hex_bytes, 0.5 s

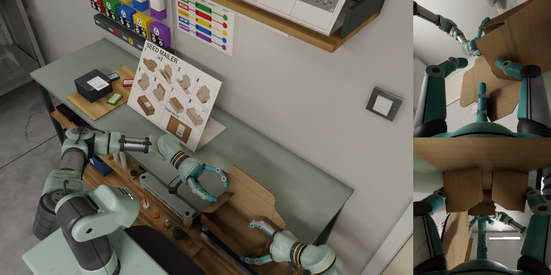R 153 1044 584, -67 44 60, -74 -45 -49, 104, tips 0 -68 147, 66 44 145, -29 17 144. L 32 983 693, 71 18 -68, -12 98 13, 59, tips 0 36 146, 33 -19 147, -33 -19 146. Base. Camera 1106, 0 72 69, 100 0 0

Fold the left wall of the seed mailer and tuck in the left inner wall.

80080080080080080049E8007707FC87D87E7EB76585C80F80280680580080080093080080E806800800800800800800800800800
